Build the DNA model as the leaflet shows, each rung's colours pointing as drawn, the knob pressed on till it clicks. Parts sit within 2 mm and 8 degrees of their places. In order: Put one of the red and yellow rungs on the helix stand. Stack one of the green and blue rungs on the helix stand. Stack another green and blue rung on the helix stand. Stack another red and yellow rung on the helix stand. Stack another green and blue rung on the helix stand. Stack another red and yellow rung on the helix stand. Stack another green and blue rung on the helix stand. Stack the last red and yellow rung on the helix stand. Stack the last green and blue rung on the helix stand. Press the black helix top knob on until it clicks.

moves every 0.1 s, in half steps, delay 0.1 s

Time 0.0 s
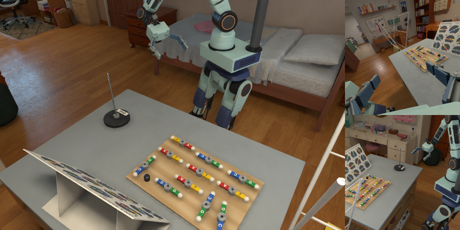C538 R495627520549540422415500447138e518532575

hold
B505502500
B517506499
B532512499
B541516499
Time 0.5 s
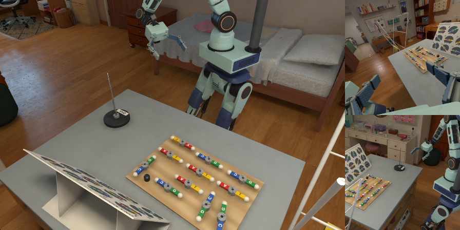C538 R491626515549540422415500447138e513532569

B543516499
B536513498
B522508499
hold
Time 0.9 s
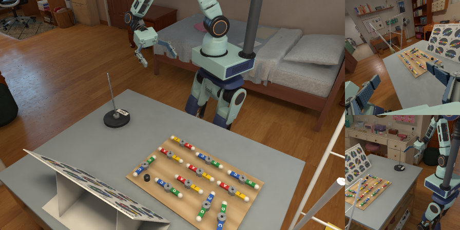C538 R481627502549540422415501447138e504532558

hold
hold
hold
hold
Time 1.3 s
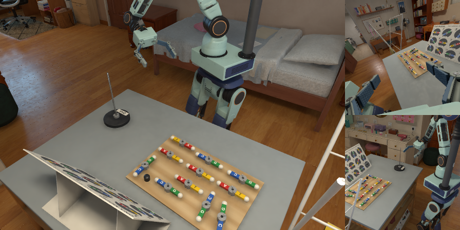C538 R481627502549540422415500447138e503532556

hold
hold
R500502498502500500500
R500510490506502500500
R500520478512504500500
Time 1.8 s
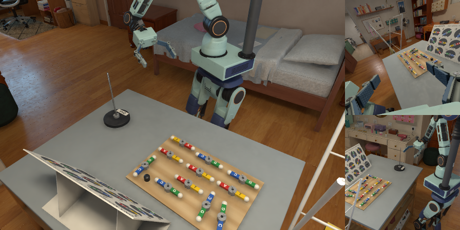C538 R481627502549540422415501447138e503532556

R499530466518506498500
R499540454524508498500
R499550444530512499500
R501554436534516501500
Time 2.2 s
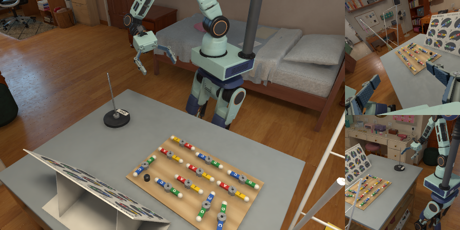C538 R481633494546549426413509451138e504531552

R503558430536520503500
R503558426536526505500
R502556422536532507500
R506550422534536509500
